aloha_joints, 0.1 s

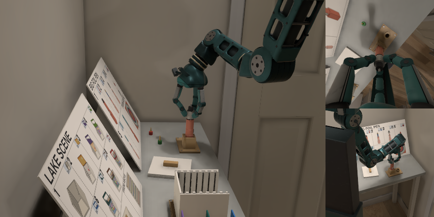R joints 30 15 87 38 -89 111, 462 -140 131, -1 0 -100, -73 -68 0, 20, tips 0 -19 152, 15 9 152, -16 9 152. Torso joints 830. Base. Camera -128 834 511, 56 -77 -31, -80 -59 3
[0.515, 0.253, 1.525, 0.660, -1.549, 1.939, 0.14, 0.000, -0.019, 0.152, 0.015, 0.009, 0.152, -0.016, 0.009, 0.152, 0.830, 0.000, 0.000, 0.000]

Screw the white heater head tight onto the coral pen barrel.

[0.466, 0.160, 1.653, 0.462, -1.282, 2.407, 0.03, 0.000, -0.010, 0.147, 0.003, 0.001, 0.144, -0.003, 0.001, 0.145, 0.830, 0.000, 0.000, 0.000]
